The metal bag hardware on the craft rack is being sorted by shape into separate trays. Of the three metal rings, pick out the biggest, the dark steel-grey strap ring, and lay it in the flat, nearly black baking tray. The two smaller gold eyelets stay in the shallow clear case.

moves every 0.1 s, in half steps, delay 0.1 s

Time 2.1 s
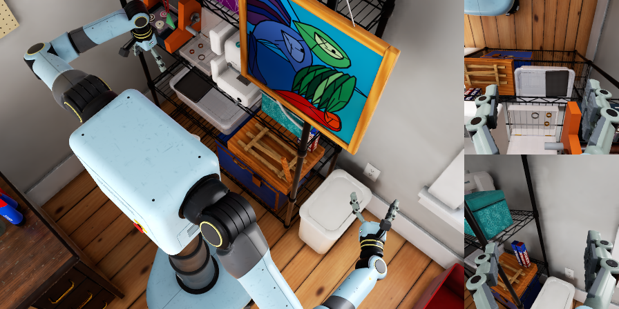C562 R594831380518511598597513481104e530791277 L413820509500600501426500568098e344771469

L531528526520534496500
L534530527520534496482
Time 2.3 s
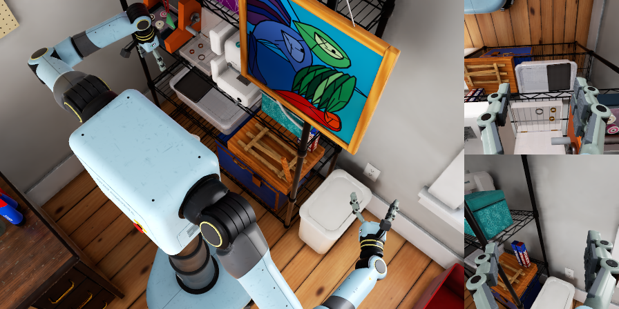C562 R594831380518511598597513481104e530791277 L416823511502600507434497575077e345775468

L534530527520534498500
L534528527523534499477
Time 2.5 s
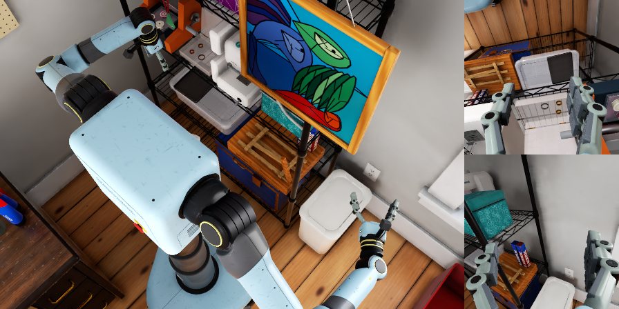C562 R594831380518511598597513481104e530791277 L420826514505599513444492582065e349782466

L534528527523534499500
L534528527523534499479
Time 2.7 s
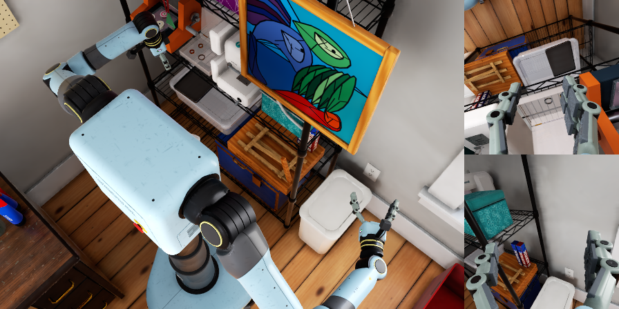C562 R594831380518511598597513481104e530791277 L423829517507598520454486588050e352788464

L534528529523534501500
L534526529524534503500
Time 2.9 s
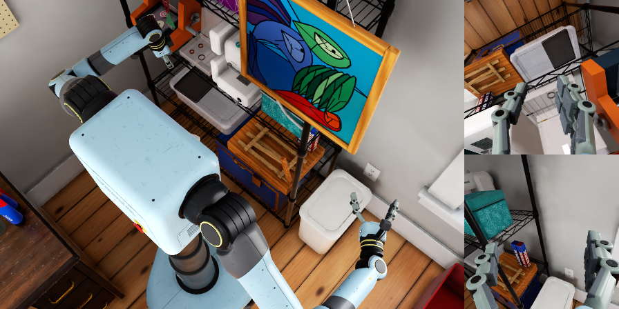C562 R594831380518511598597513481104e530791277 L427832520510596526465479591036e355793462

L536526528525534505500
L536524528525534505500
